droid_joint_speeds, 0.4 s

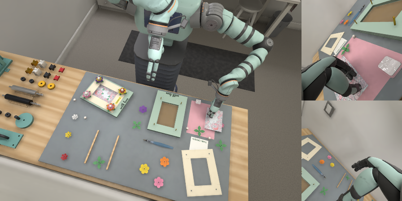R joints 136 35 -90 85 -111 95 -130, 476 53 415, 0 0 -100, 100 0 0, 81, tips 13 -10 103, 18 89 104, 3 90 105. L joints 0 75 -14 123 69 -67 53, 376 369 23, -13 2 -99, -99 11 13, 19, tips 12 -23 104, 18 -54 105, 3 -55 105. Torso joints 279. Base. Camera 866 120 911, -46 -9 -88, -25 97 4

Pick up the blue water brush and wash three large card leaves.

[0.00, 0.00, 0.00, 0.00, 0.00, 0.00, 0.00, 0.00, 0.000, 0.000, 0.000, 0.000, 0.000, 0.000, 0.000, 0.000, 0.000, 0.00, -0.06, -0.07, 0.25, -0.15, -0.20, 0.31, 0.75, 0.000, 0.000, 0.000, -0.001, -0.002, 0.003, 0.000, 0.000, 0.000, 0.000, 0.000, 0.000, 0.000]
